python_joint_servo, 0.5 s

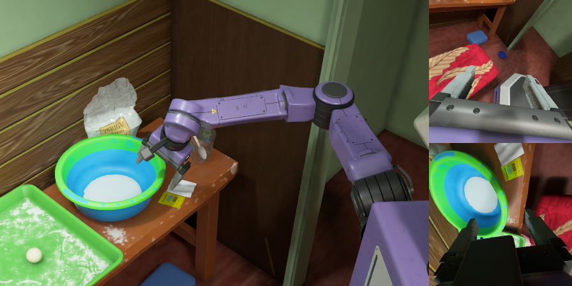R joints 158 87 21 98 52 87 -68, 501 -556 668, 29 -21 -93, -76 55 -36, 94. L joints 91 47 74 103 128 56 -75, 445 25 642, -22 -79 -57, -96 7 27, 94. Torso joints 443. Camera 506 607 1713, -9 -77 -63, -100 8 4
right.servo_j([2.755, 1.516, 0.361, 1.709, 0.906, 1.523, -1.191])
right.gripper.move(0.094)
left.servo_j([1.584, 0.826, 1.286, 1.800, 2.240, 0.984, -1.307])
left.gripper.move(0.094)
torso.move(0.443)

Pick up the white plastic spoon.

right.servo_j([2.747, 1.517, 0.390, 1.708, 0.898, 1.549, -1.207])
left.servo_j([1.593, 0.831, 1.297, 1.807, 2.233, 0.995, -1.293])
torso.move(0.398)
